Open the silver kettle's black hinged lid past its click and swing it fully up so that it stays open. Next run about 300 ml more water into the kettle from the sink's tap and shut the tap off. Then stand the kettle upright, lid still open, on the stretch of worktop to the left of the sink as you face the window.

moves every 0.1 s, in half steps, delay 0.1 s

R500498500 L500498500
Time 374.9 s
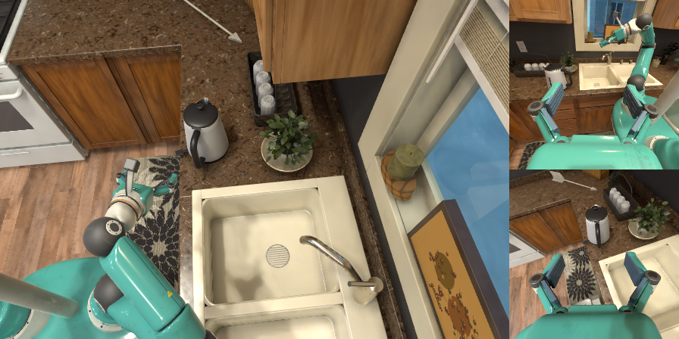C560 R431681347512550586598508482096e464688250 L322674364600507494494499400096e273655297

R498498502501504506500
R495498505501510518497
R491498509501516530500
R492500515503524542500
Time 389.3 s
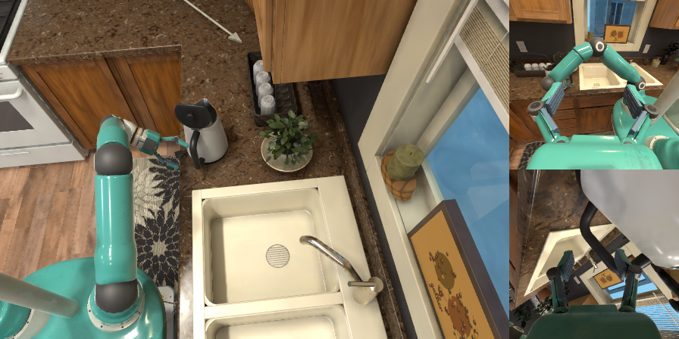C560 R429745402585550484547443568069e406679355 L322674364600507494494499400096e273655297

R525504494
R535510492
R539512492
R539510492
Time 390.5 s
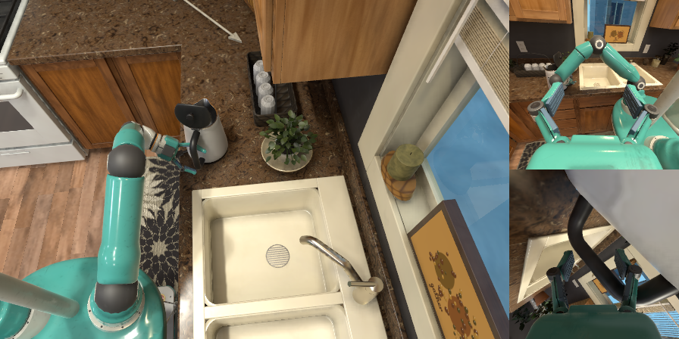C560 R443750399585550484547443567069e415679354 L322674364600507494494499400096e273655297

hold
R500498498
hold
hold
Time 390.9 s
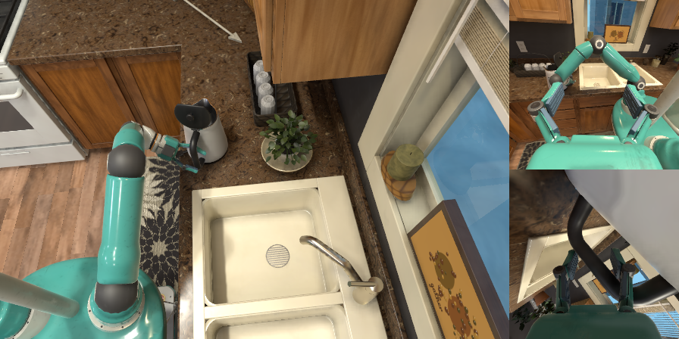C560 R443750399585550483547443568054e415679354 L322674364600507494494499400096e273655297

hold
hold
hold
hold
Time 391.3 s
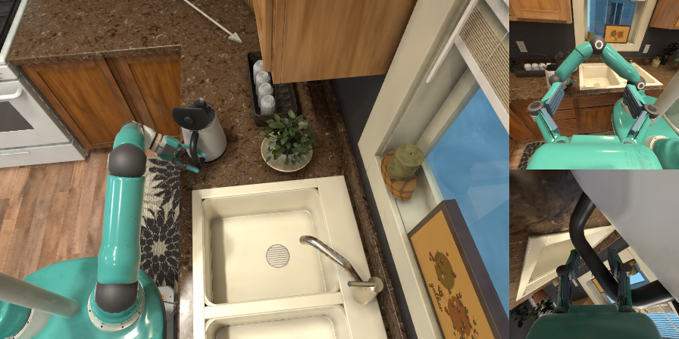C560 R443750399585550482547445569049e415679354 L323674364600507494494499400096e273655297

R498482500
R498468500
R500452500
R500444500
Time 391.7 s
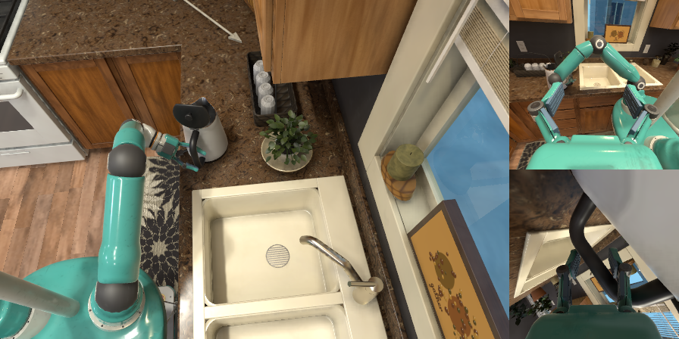C560 R443747399585550481547447570049e415678353 L323675365600507494494499400096e273655297

R496446499
R496460499
R496478501510498498504
hold
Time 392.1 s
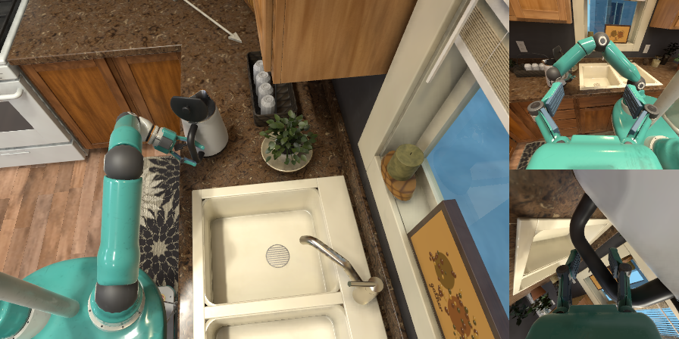C560 R443740399584550482547446570049e415675350 L323674364600507494494499400096e273655297

hold
hold
R498490498514502496500
hold
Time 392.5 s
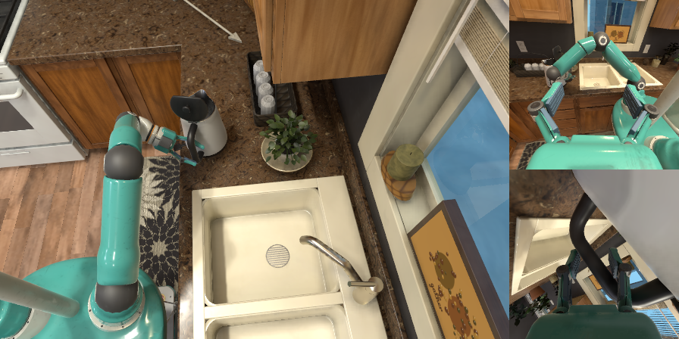C560 R443739399585550482547446570049e415674350 L323674364600507494494499400096e273655297

R498490498512500498500
hold
R497488496514500498500
hold
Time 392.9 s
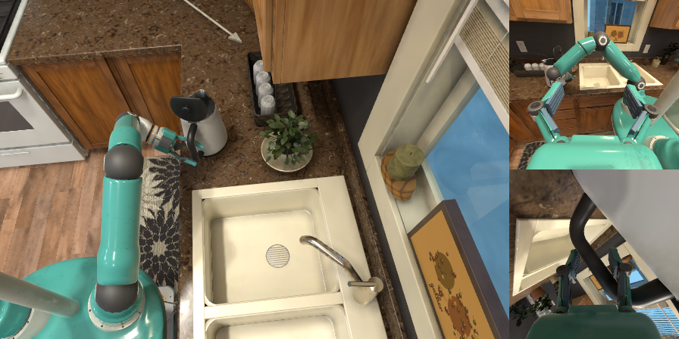C560 R443740399585550483547445569049e415674350 L323674364600507494494499400096e273655297

R498490498514500498500
hold
hold
R502490488510504498500
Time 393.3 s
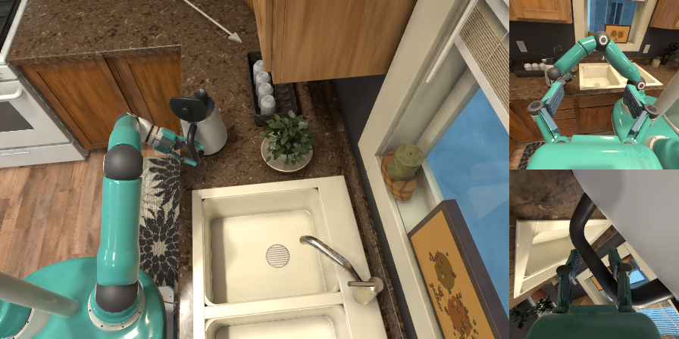C560 R443739399585550484547443568049e415674350 L323675364600507494494499400096e273655297

R506490473512506498500
R512490460512510498500
R514490449510514498500
R518490436510518498500
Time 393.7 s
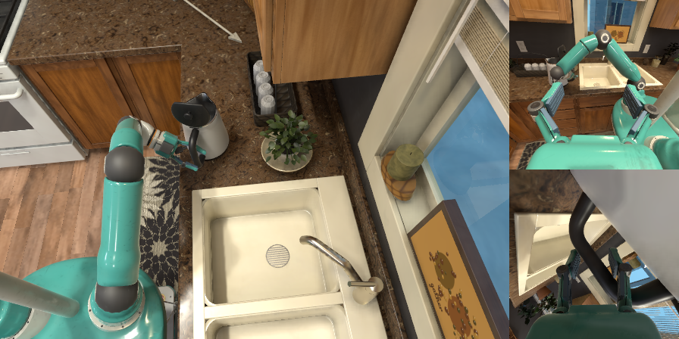C560 R445739393584550479550443565049e417672348 L323675364600507494494499400096e273655297

R521490430510522498500
R523490426510522498500
R524490425510522498500
R524490425510522496500
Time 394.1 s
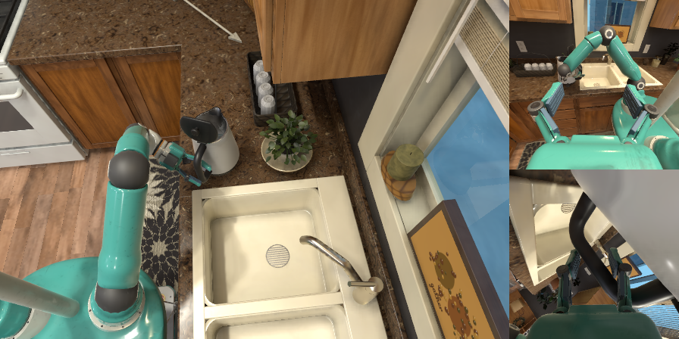C560 R450739378579551467560443556049e422668342 L323675364600507494494499400096e273655297

R523490427510522496500
R523492429508522497500
R525492429508522497500
R525490431509522494500
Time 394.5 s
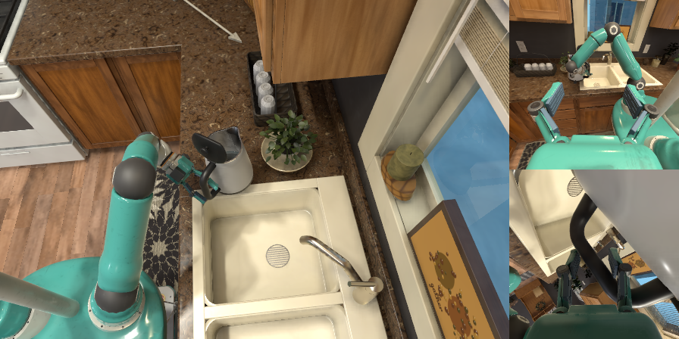C560 R456740362572552454569444546049e427665335 L323674364600507494494499400096e273655297

R525490431509522494500
R526490433507522493500
R526490435507522493500
R528490437507522493500
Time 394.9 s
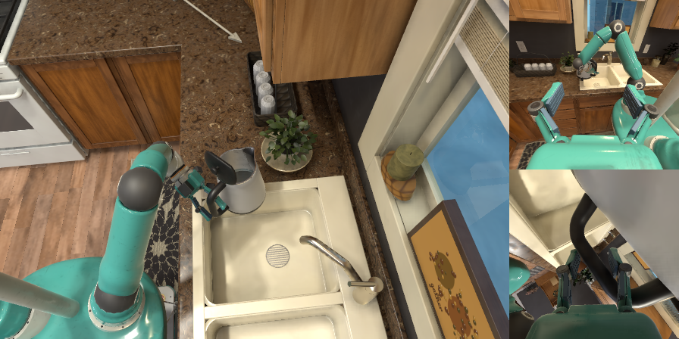C560 R462739347563552443576444534049e433662327 L323674364600507494494499400096e273655297

R528492435507522495500
R526494437507522493500
R527500439507522493500
R524518450507522493500
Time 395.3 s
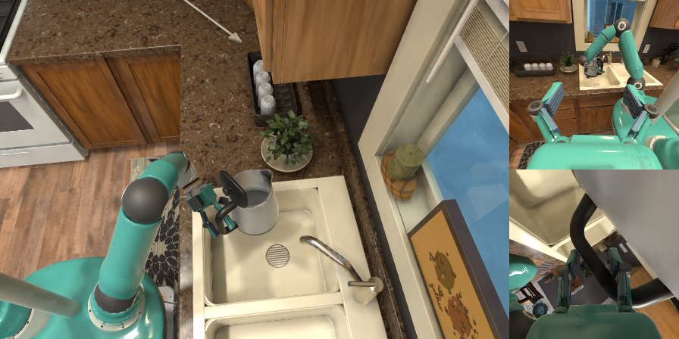C560 R469740333552552433581445520049e437660319 L323674364600507494494499400096e273655297

R520536458505522491500
R512554474505520491500
R506566489505518491500
R503574495505516491500
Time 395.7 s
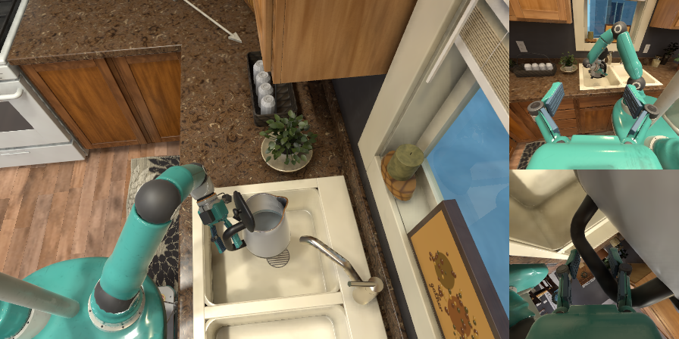C560 R473751324540553425583445506049e442664321 L323674364600507494494499400096e273655297

R502576498505516491500
R502574500505514491500
R504570499505514491500
R515564494505514491500
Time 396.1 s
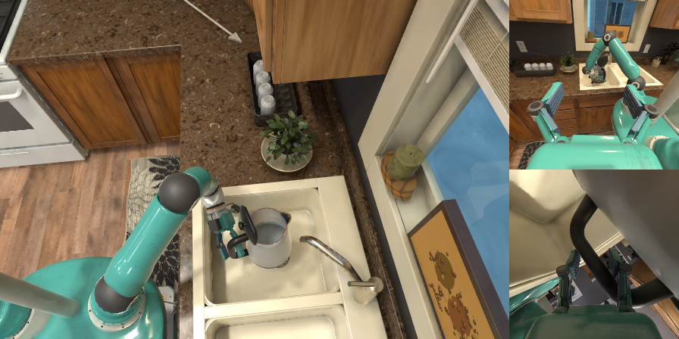C560 R474770324531553421584446496049e450676331 L323674364600507494494499400096e273655297

R526556486505514491500
R539544480504512489500
R549530476504508489500
R554520473504506489500
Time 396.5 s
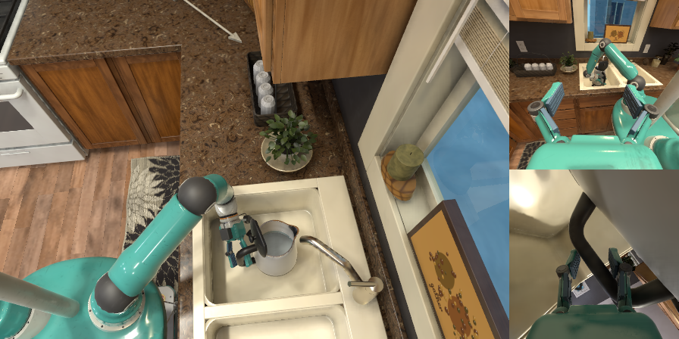C560 R481783320523553418583446488049e458687335 L323674364600507494494499400096e273655297

R556512471504504489500
R556508473502504489500
R551508476502504489500
R538512482
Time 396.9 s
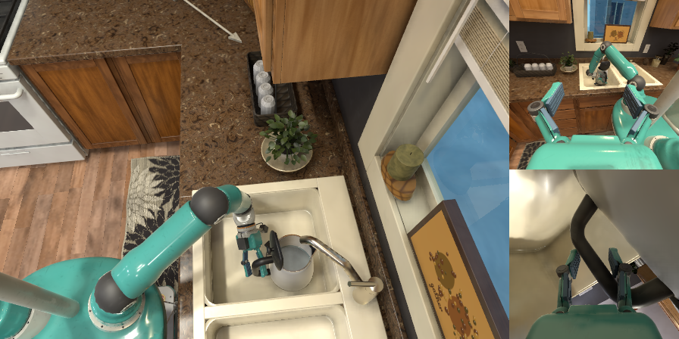C560 R493788313519553417583447485049e465693331 L323674364600507494494499400096e273655297

R523514490502500488500
R508512499
R502514500494500491520
R500506500
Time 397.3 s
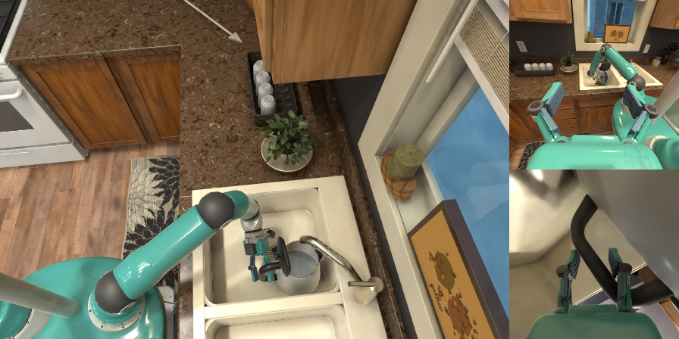C560 R497793311518552417583446484049e468698330 L323674364600507494494499400096e273655297

hold
hold
hold
hold
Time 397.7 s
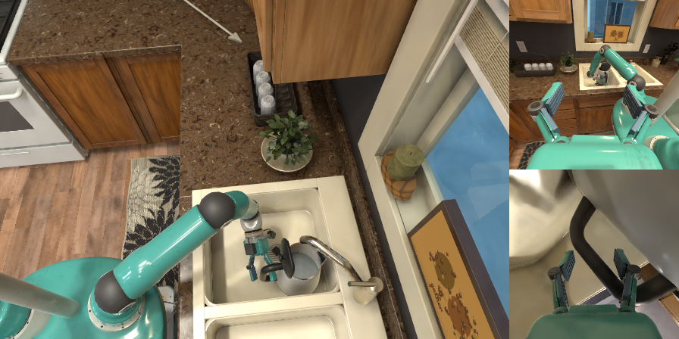C560 R498794311520550416581443485069e468700331 L323674364600507494494499400096e273655297

hold
hold
hold
R495492517
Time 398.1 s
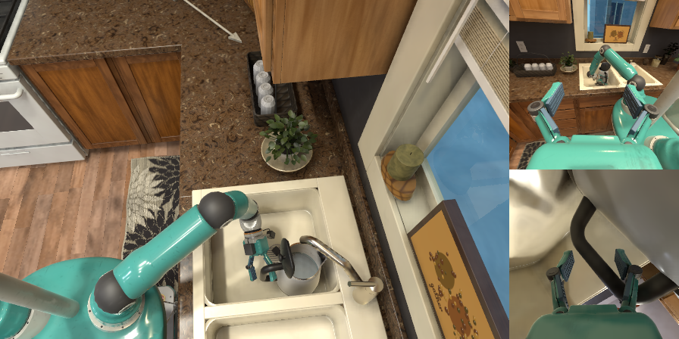C560 R497794311520550416580443485069e468700331 L322674364600507494494499400096e273655297

R489484534498498500500
R486478549
R485470555500498500500
R486450549506496499500
